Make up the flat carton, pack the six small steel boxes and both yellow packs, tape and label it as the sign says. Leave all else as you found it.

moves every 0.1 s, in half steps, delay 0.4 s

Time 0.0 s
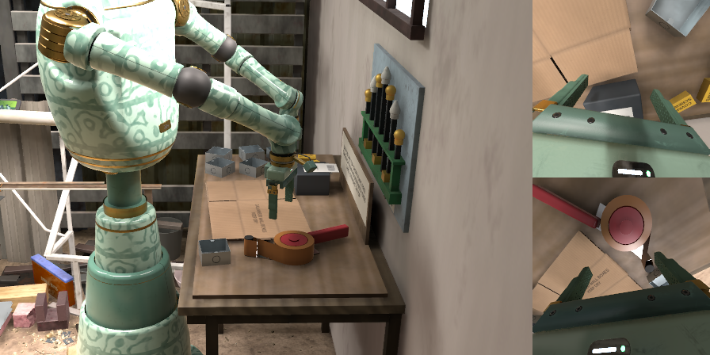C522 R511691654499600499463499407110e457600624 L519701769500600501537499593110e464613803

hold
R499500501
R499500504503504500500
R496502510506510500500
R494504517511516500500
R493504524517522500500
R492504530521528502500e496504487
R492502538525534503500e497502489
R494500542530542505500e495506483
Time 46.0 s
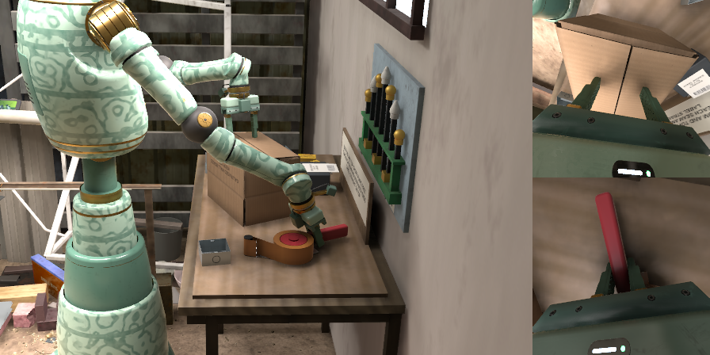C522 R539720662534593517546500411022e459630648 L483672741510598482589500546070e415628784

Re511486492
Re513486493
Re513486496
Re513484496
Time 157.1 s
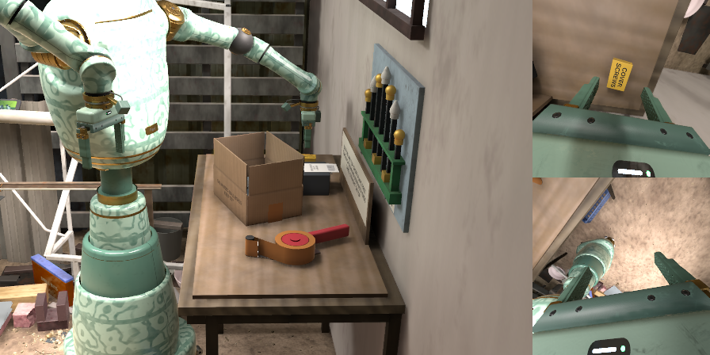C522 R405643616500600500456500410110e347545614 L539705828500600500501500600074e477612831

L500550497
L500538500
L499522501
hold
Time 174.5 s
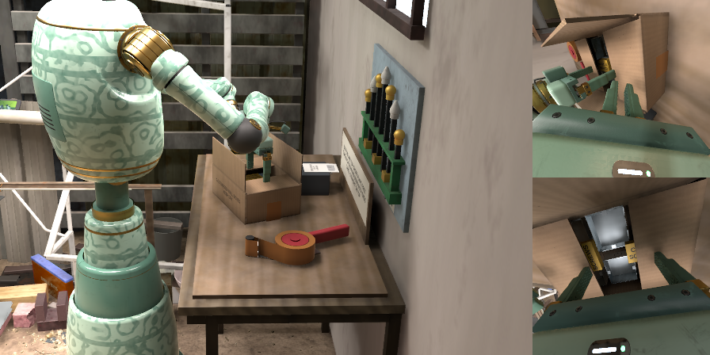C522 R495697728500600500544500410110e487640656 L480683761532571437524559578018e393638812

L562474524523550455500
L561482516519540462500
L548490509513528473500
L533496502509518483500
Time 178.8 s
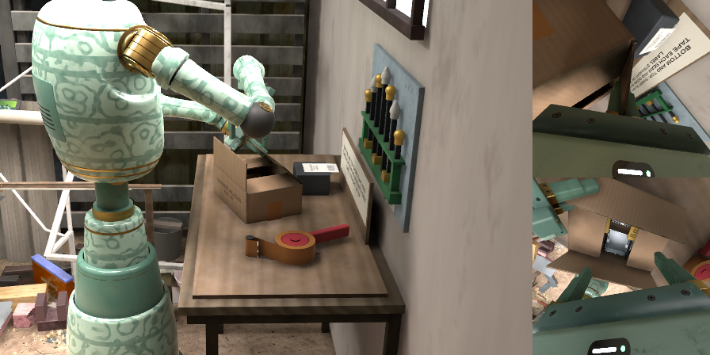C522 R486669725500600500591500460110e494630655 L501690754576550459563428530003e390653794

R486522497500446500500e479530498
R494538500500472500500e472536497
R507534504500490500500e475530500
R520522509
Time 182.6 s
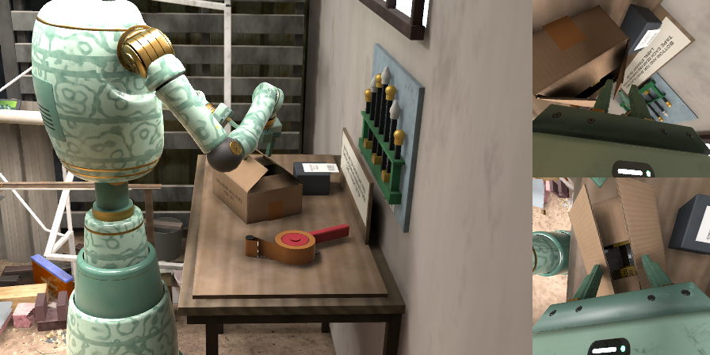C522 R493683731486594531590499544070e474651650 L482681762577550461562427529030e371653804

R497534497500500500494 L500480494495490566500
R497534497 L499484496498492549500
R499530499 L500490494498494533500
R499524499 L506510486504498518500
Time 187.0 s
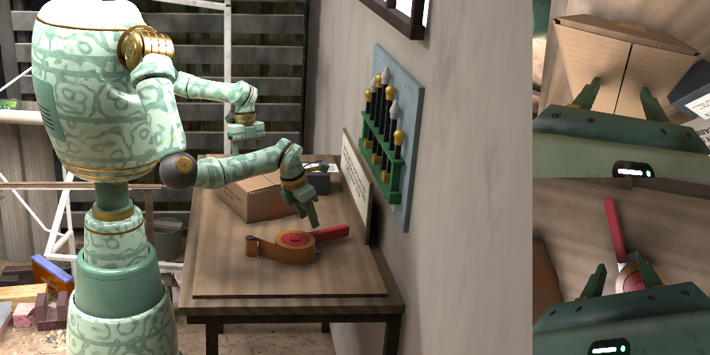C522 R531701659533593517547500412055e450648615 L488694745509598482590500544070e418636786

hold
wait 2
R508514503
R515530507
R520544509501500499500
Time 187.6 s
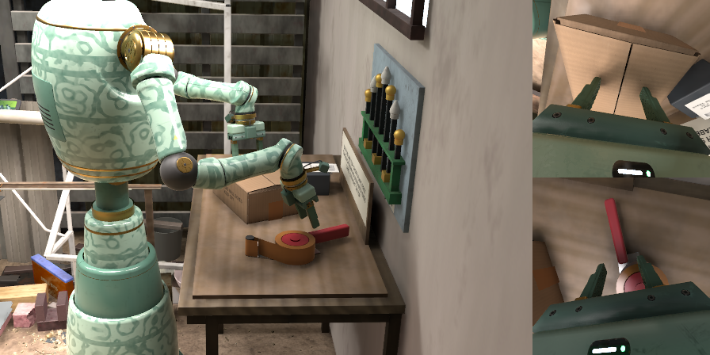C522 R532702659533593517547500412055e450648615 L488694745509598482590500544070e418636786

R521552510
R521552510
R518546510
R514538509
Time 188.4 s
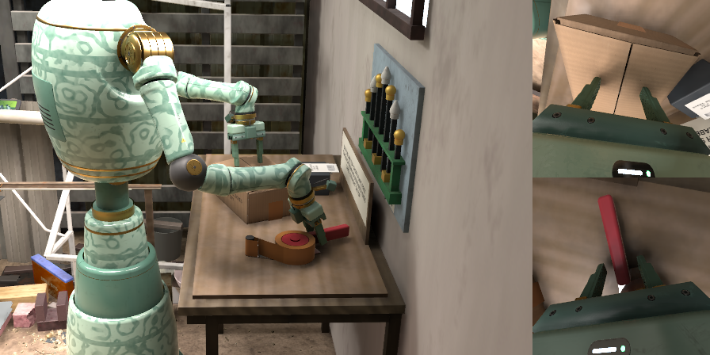C522 R539717662533593518547500412055e455653625 L488694745509598482590500544070e418636786

R500500500500500500460
R500500500500500500460
R500500500500500500463
hold
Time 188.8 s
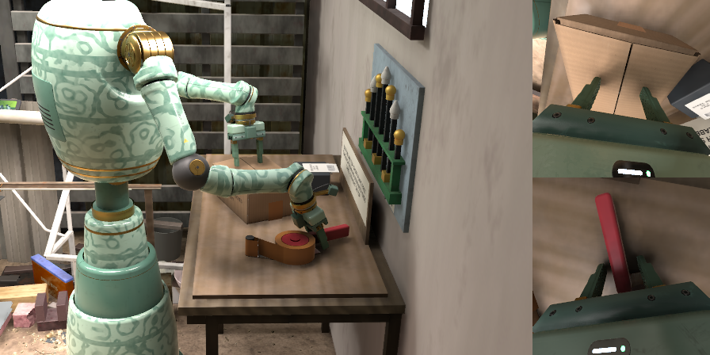C522 R539719663533593518547500412055e456653626 L488694745509598482590500544070e418636786

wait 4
Re506494492
R503498500e520476472
Re533460459
Re537452458
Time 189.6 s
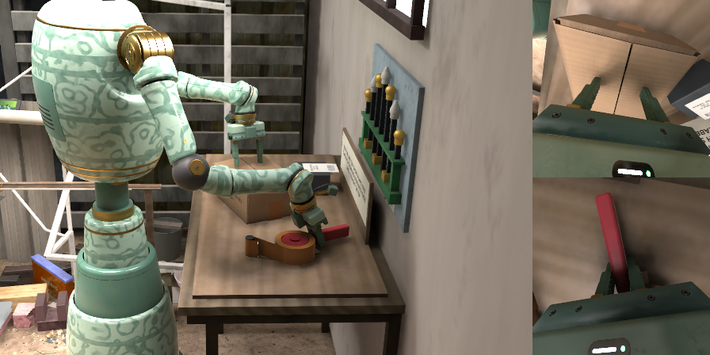C522 R539719663533593518547500412022e456653626 L488694745509598482590500544070e418636786

R500498500e540450464
Re541450471
R501498501e541450479
Re540452486
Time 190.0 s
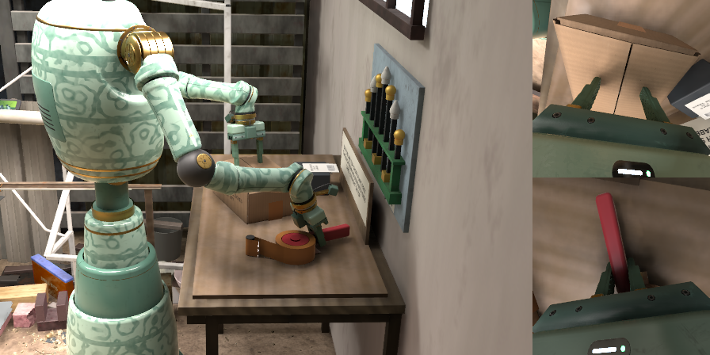C522 R539719663534592518547500412022e461646619 L488694745509598482590500544070e418636786

R500498500e537454489
R500498500499498501500e535458493
Re533462496
hold
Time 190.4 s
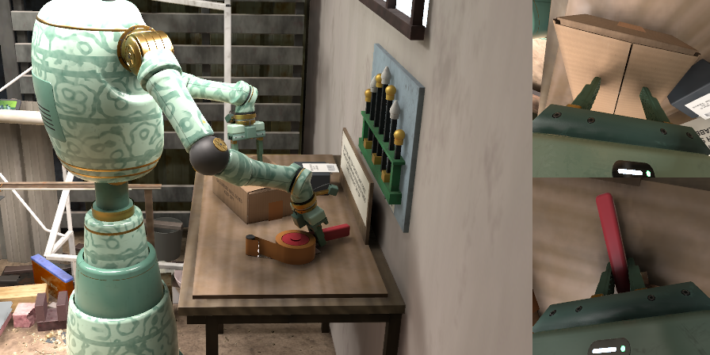C522 R539720663534592518547500412022e468638615 L488694745509598482590500544070e418636786

hold
R499494499497500500500
R500474497490502496500
R503450494479506490500
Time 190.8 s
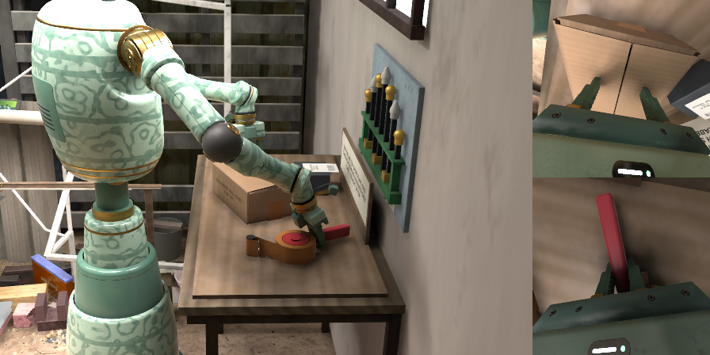C522 R539720663534592518547500412022e476629613 L488694745509598482590500544070e418636786

R503420492469508483500
R502398493459510475500
R493392504455512468500
R484396518458512460500e505516520
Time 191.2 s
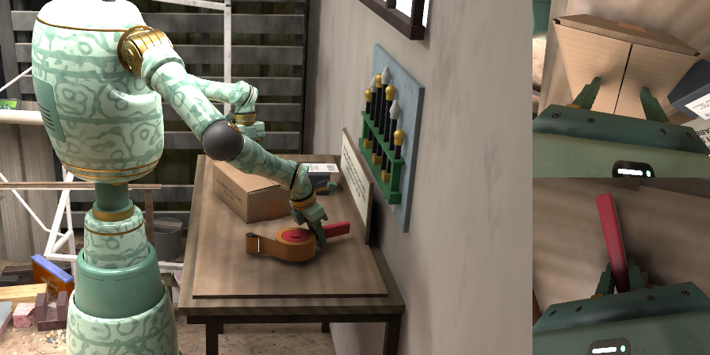C522 R539716662536592514546495411022e476628612 L488694745509598482590500544070e418636786

R477402525473510446500e494526517
R474406528488506433500e482532507
R467406535512500432500e476522493
R467400541531494437500e479504481
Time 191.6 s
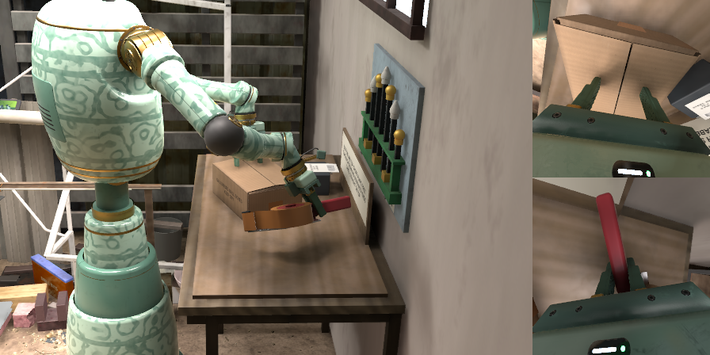C522 R538693663558580481533457416022e477625612 L488694745509598482590500543070e418636786

R471402545542488443500e485490479
R475404546546480447500
R478408546543472450500
R478416544539466451500
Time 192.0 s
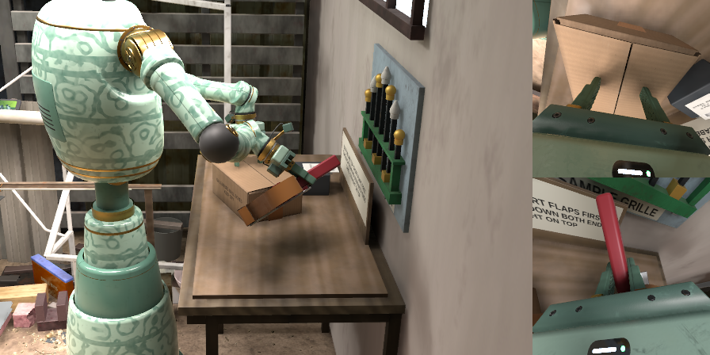C522 R531672671588544484508453412022e473629610 L488694745509598482590500543070e418636786

R480424539535458450500
R480432534529456452500
R481442527522458456500
R483452522519464462500
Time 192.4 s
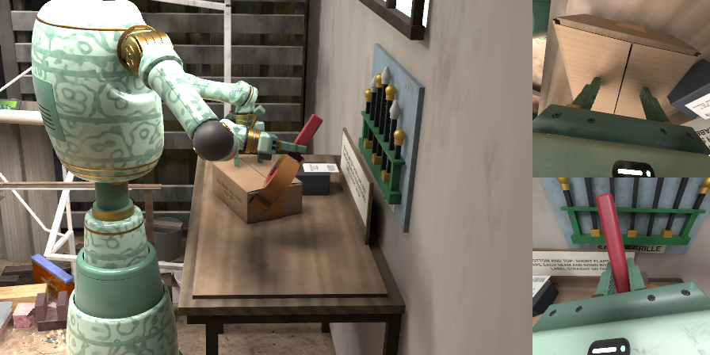C522 R526652681599507512513482402022e471625606 L488694745509598482590500543070e418636786

R488466517513474473500
R493478510507484482500e508494503
R496488504
R501496501500498497500
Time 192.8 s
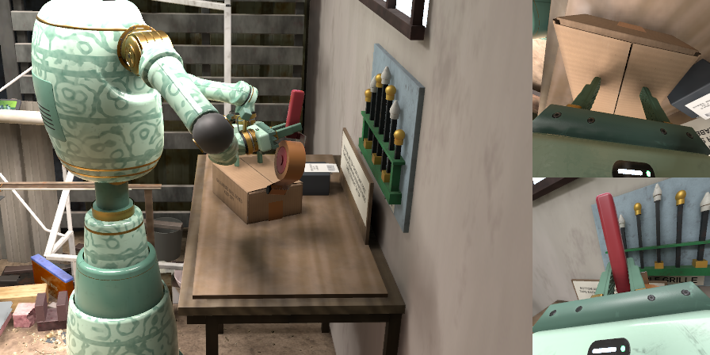C522 R522639687588471538538493408022e471620603 L488694745509598482590500543070e418636786

hold
R501498499
hold
R500502500e492510497 L500504497
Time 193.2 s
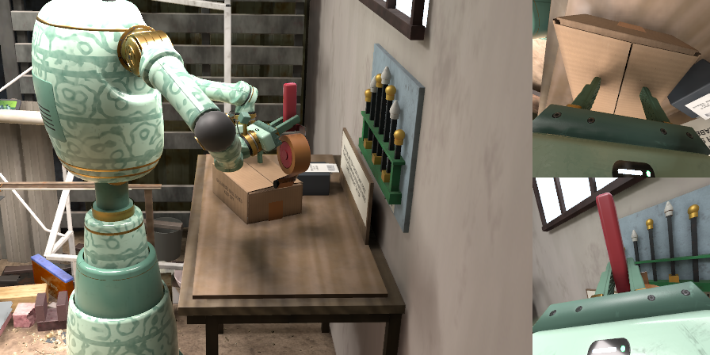C522 R521637689582463543544494411022e472619603 L488694745509598482590500543070e418636786

R501512501e482528495 Le499516501
R501522499e476540493 L499502499e500522506
R501528499e476546493 Le503526511
R500532500e476552493 Le505528514
R499534499e473556493 Le507530516
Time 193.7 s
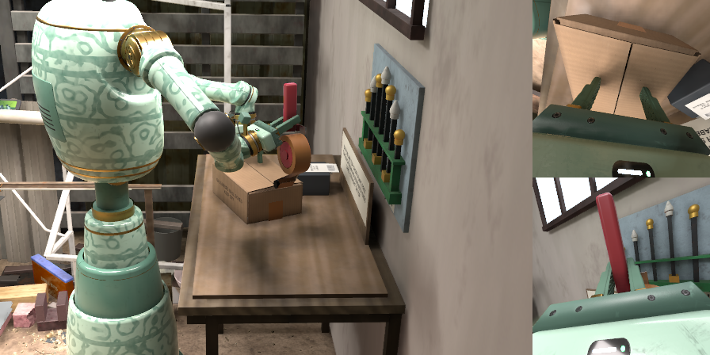C522 R521637689582463543545494411022e470622603 L488694745509598482590500544070e418637786

R499532499e472554494 Le507530513
R500530500e469554497 L499506499e505526511
R500524500e465552498 Le507522510
R499518499e462546498 Le504518507
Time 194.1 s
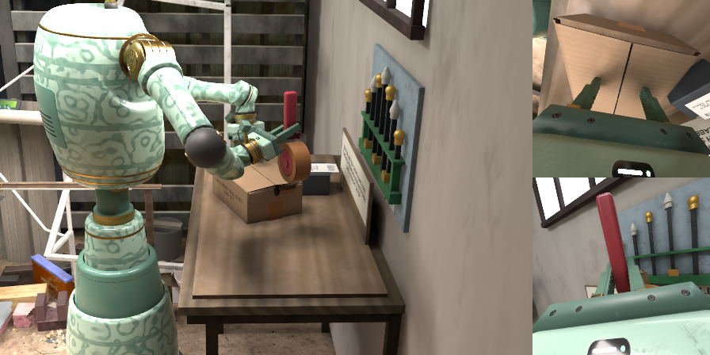C522 R521643689582463544545494411022e466630602 L488694745509598482590500544070e419641788

R499508499499500499500e459538501 L499506499
Re466526502
hold
L499506499500500500500
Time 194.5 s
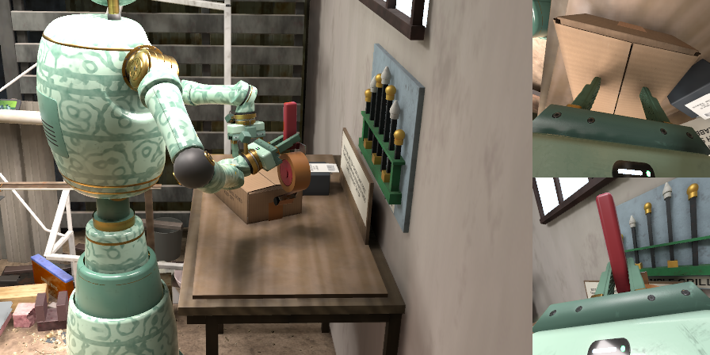C522 R521650689582463544545494411022e459642601 L488694745509598481590500544070e421646791

R500500500
hold
Re511494500
Re535478499
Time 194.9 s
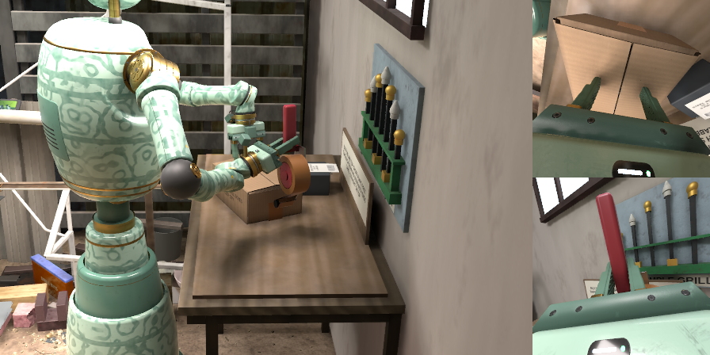C522 R521651689582462544545493411022e452648601 L488694745509598482590500544070e421647792

Re551466501
R500496503e554464504
Re551466506
Re545470509
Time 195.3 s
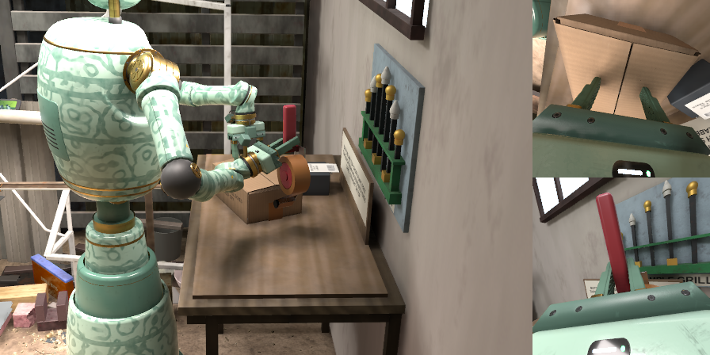C522 R521652688582463544545493411022e456646601 L488694745509598482590500544070e421647792

Re541474511
Re528482509
hold
hold
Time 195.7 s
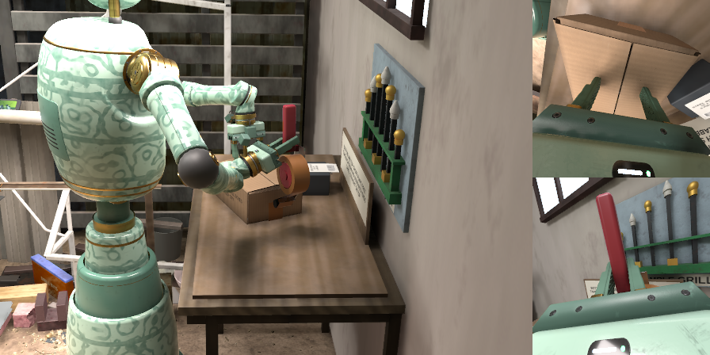C522 R521652689582463544544493411022e464640601 L488694745509598482590500544070e421647792

hold
Le503492509
Le511466526
Le518444536
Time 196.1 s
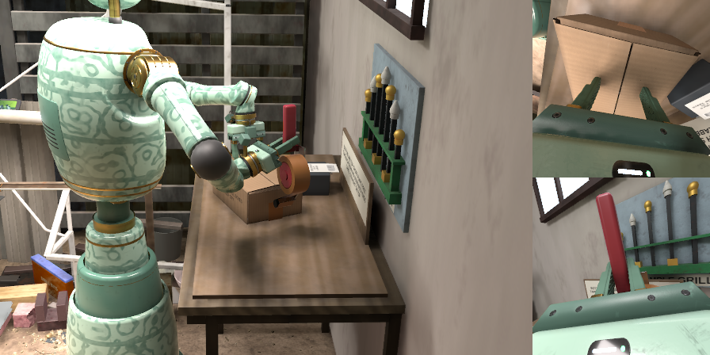C522 R521651689582462543544493411022e470636602 L488694745509598482590500544070e421647792

Le521434533
Le522430526
Le524426516
L499504499e524426507
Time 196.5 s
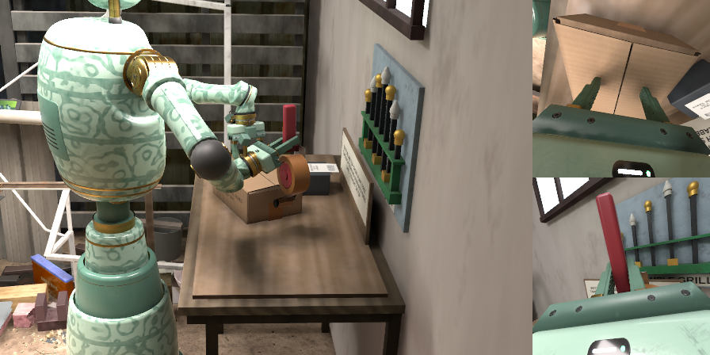C522 R521652689582463544544493411022e470636602 L488694745509598482590500544070e423644794

Le523426500
Le523426492
Le523428483
L497506500e522430476
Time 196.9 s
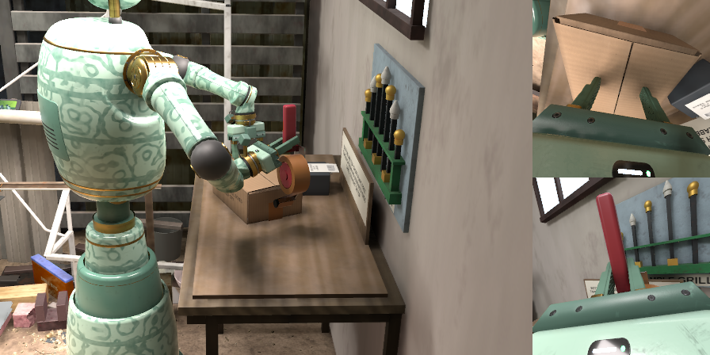C522 R521651689582463544544493411022e470636602 L488694744509598481590500544070e429624800

Le516448476
hold
hold
hold
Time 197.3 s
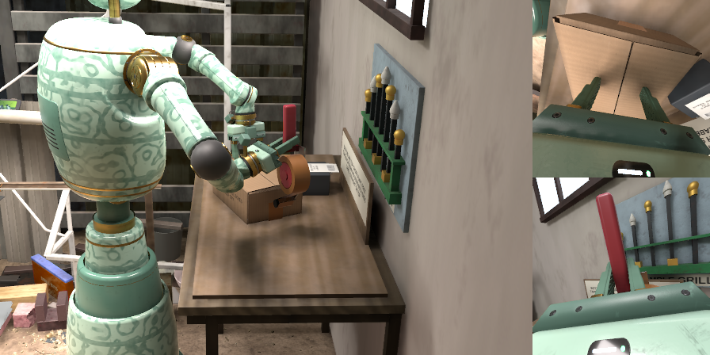C522 R521652689582463544544493411022e470636602 L488694744509598481590500544070e434609797

R497510511
R494522523501498499500
R494526525501496499500
R495522521500496497500
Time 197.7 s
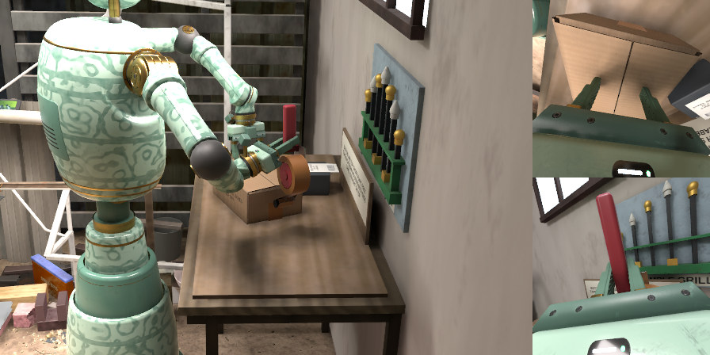C522 R521652688582463544544493411022e470636602 L488694744509598481590500544070e434605796

R497512511
hold
R499498501
R499498501500500500500
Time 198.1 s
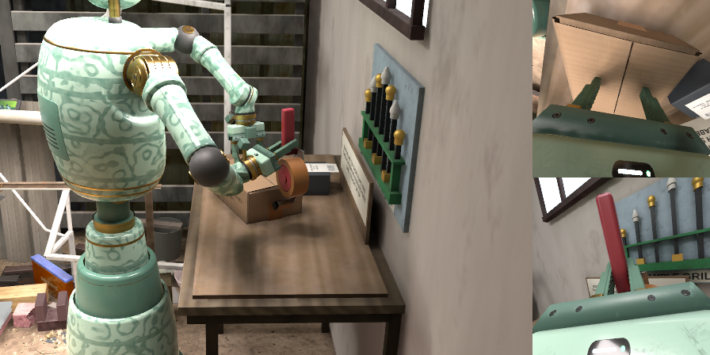C522 R520656692581461544546494411022e468642605 L488694744509598481590500544070e434605795

hold
R499504501 L497512500
R497510503 L497518500
R497512506 L497520500
R498510507 L497520500
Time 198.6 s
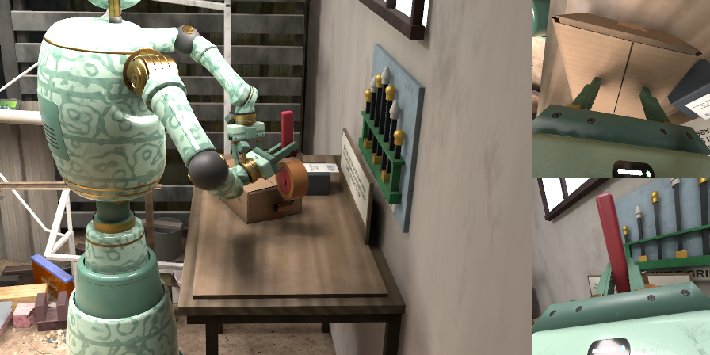C522 R520658694580461545546494412022e468644606 L488694744509598481590500544070e434605795

R494504514 L497522500
R490500521
R491498522
R491498520
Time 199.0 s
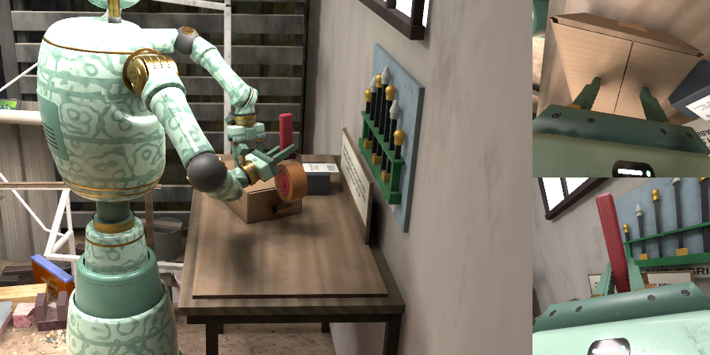C522 R519660695580461545546494412022e467646608 L488695744509598481590500544069e434606795

R493490515
R496482513501500501500
hold
R500492506
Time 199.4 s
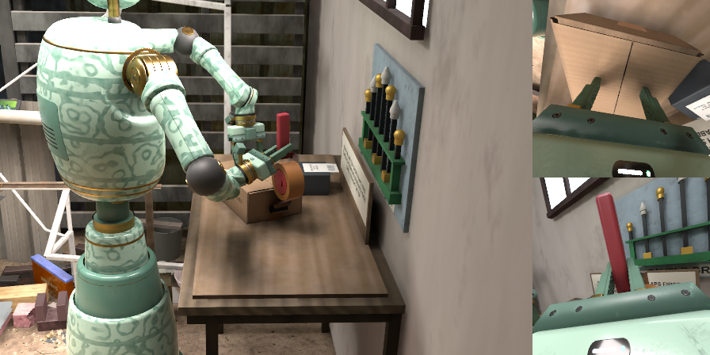C522 R517660699580461545546492412022e467649610 L488695744509598481590500544069e434606795

hold
hold
R500484506506498503500e507496502
R498470510503498503500e511492500
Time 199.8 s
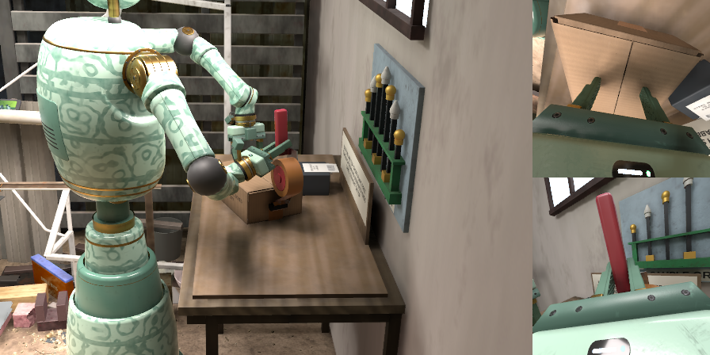C522 R516658700580461546546489412022e467649609 L488695744509598482590500544069e434606795

R497464511501500501500e508492500
R497462511e508492500
R497464511504500501500
R497466511503500500500
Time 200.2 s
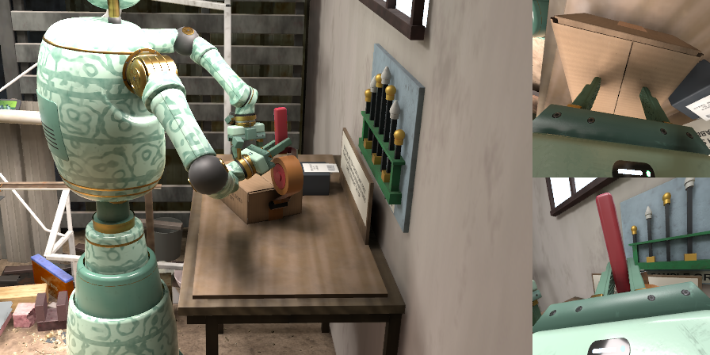C522 R516655700579462547546488412022e469647609 L488695744509598482590500544069e434607795

R497464508501498501500
R498462507500498500500
R494462517494500497500
R488468528486502491500
